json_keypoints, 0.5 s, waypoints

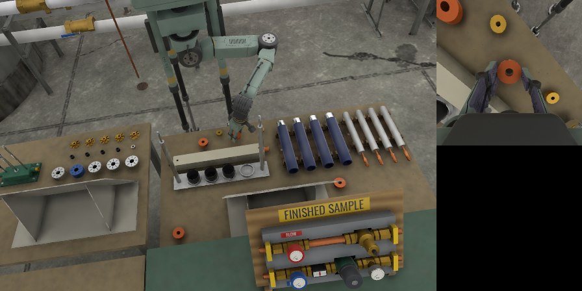R 495 153 726, -18 -17 -97, -70 71 0, 45. Base. Camera 1526 138 2007, -61 -5 -79, 10 99 -13
{"arm": {"points": [516.5, 174.0, 842.3, 518.2, 130.2, 725.9, 472.3, 176.5, 726.1]}, "base": [0.0, 0.0, 0.000]}

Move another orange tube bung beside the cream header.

{"arm": {"points": [516.1, 173.6, 828.6, 514.8, 133.2, 712.2, 475.7, 172.9, 712.2]}, "base": [-0.1, 0.2, 0.000]}
